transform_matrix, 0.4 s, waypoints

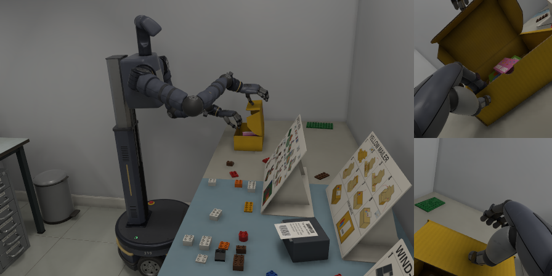R 657 -52 256, 42 30 -86, 91 -11 40, 63, tips 15 8 125, 21 86 126, 4 86 126, -13 87 122, -28 89 109. L 537 48 69, 51 -14 -85, -81 24 -53, 0, tips 17 -42 123, 22 -57 125, 6 -53 126, -13 -53 121, -27 -69 109. Base. Camera 547 -1837 726, -9 93 -36, 100 8 -5
right matrix: -0.028 0.909 0.415 0.657 0.949 -0.106 0.297 -0.052 0.314 0.402 -0.860 0.256; gripper: 0.063; thumb: 0.015 0.008 0.125; index: 0.021 0.086 0.126; middle: 0.004 0.086 0.126; ring: -0.013 0.087 0.122; little: -0.028 0.089 0.109
left matrix: -0.280 -0.814 0.509 0.537 -0.960 0.240 -0.143 0.048 -0.006 -0.529 -0.849 0.069; gripper: 0.000; thumb: 0.017 -0.042 0.123; index: 0.022 -0.057 0.125; middle: 0.006 -0.053 0.126; ring: -0.013 -0.053 0.121; little: -0.027 -0.069 0.109
base: 0.000 0.000 0.000

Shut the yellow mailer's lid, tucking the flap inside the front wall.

right matrix: 0.070 0.987 0.147 0.648 0.939 -0.115 0.325 -0.050 0.338 0.115 -0.934 0.223; gripper: 0.031; thumb: 0.016 0.037 0.121; index: 0.021 0.072 0.125; middle: 0.004 0.078 0.125; ring: -0.013 0.083 0.122; little: -0.027 0.085 0.109
left matrix: -0.278 -0.815 0.508 0.537 -0.960 0.235 -0.149 0.048 0.001 -0.530 -0.848 0.068; gripper: 0.001; thumb: 0.017 -0.067 0.111; index: 0.021 -0.044 0.120; middle: 0.004 -0.043 0.121; ring: -0.012 -0.047 0.118; little: -0.025 -0.067 0.109
